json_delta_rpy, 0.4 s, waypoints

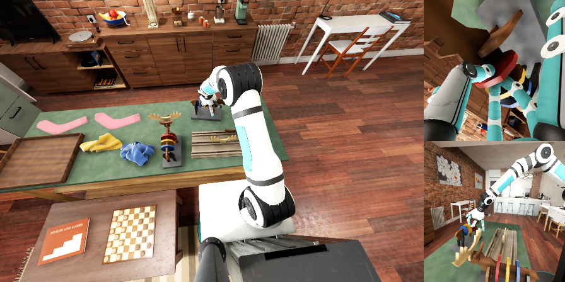R 797 112 168, 51 -11 -85, 19 98 -2, 12, tips 0 -13 146, 100 -32 140, 8 12 145, -8 12 146, -89 -29 145. Camera 41 180 896, 51 -6 -86, -11 -99 0

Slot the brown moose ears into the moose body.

{"arm": {"position": {"x": -19.9, "y": 2.2, "z": 40.0}, "rotation": {"roll": 0.0, "pitch": -0.1, "yaw": 0.0}, "grip": 0.21, "thumb": {"thumb_x": 0.0, "thumb_y": -11.7, "thumb_z": -0.6}, "index": {"index_x": 10.8, "index_y": -3.3, "index_z": -8.6}, "middle": {"middle_x": 6.5, "middle_y": 7.1, "middle_z": 1.2}, "ring": {"ring_x": -6.1, "ring_y": 8.1, "ring_z": -0.5}, "little": {"little_x": -20.1, "little_y": -7.1, "little_z": -13.7}}}
